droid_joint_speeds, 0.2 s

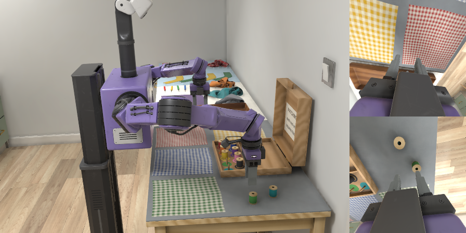R joints 125 58 43 110 -55 -81 66, 477 -288 82, 0 1 -100, 0 -100 -1, 42. L joints 160 100 28 136 -47 -127 -4, 348 339 140, 0 0 -100, -100 1 0, 42. Torso joints 669. Base. Camera 230 -1493 762, -1 94 -34, 100 -1 -5

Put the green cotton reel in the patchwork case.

[-0.24, 0.04, -0.06, -0.14, -0.23, 0.25, -0.21, 0.55, 0.00, 0.00, -0.01, -0.01, -0.01, 0.01, -0.01, 0.55, 0.000, 0.000, 0.000, 0.00]
